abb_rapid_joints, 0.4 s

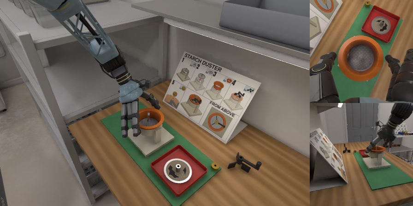R joints 8 33 26 114 116 -52 39, 696 4 132, 22 -48 -85, -91 -41 0, 146, tips 0 -86 176, 30 124 158, 0 84 178, -30 124 158. Torso joints 516. Camera 337 -498 686, 49 62 -61, 78 -62 0
MoveAbsJ [7.6,32.7,26.1,114.1,115.8,-51.8,39.0], vmax, fine, tool0;
g_MoveTo 146.4;
Set_thumb [0.0,-86.1,175.9];
Set_index [30.3,123.7,157.9];
Set_middle [0.0,83.6,178.2];
Set_ring [-30.3,123.8,157.7];
Set_torso [516.3];

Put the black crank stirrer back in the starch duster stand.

MoveAbsJ [8.6,30.3,27.4,113.5,118.5,-53.2,35.7], vmax, fine, tool0;
g_MoveTo 146.7;
Set_thumb [0.0,-86.2,175.8];
Set_index [30.3,124.1,157.7];
Set_middle [0.0,84.3,178.1];
Set_ring [-30.3,124.1,157.0];
